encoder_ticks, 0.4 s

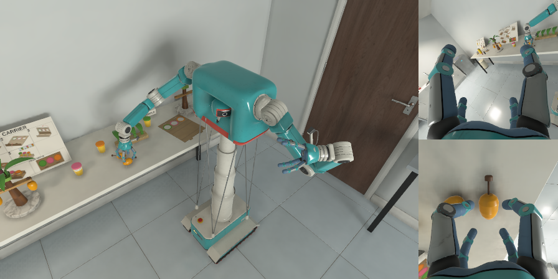R joints 32 42 -38 68 52 -71 -30, 499 -390 64, 12 1 -99, 64 76 8, 65, tips 0 -39 123, 40 0 123, 0 39 123, -40 0 123. L joints -19 35 80 124 -48 95 -110, 188 468 522, 72 -69 -14, -66 -73 21, 126, tips 0 73 123, 73 0 123, 0 -73 123, -73 0 123. Torso joints 625. Base. Camera 857 813 1163, -51 -58 -64, -77 64 2
2409,2525,1612,2825,2638,1240,1705,65,0,-39,123,40,0,123,0,39,123,-40,0,123,1832,2448,2956,3461,1500,3126,791,126,0,73,123,73,0,123,0,-73,123,-73,0,123,625,0,0,2048

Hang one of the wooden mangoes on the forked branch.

2412,2482,1597,2735,2623,1295,1673,66,0,-39,123,40,0,123,0,39,123,-39,0,123,1832,2448,2956,3461,1500,3126,791,126,0,73,123,73,0,123,0,-73,123,-73,0,123,625,0,0,2048
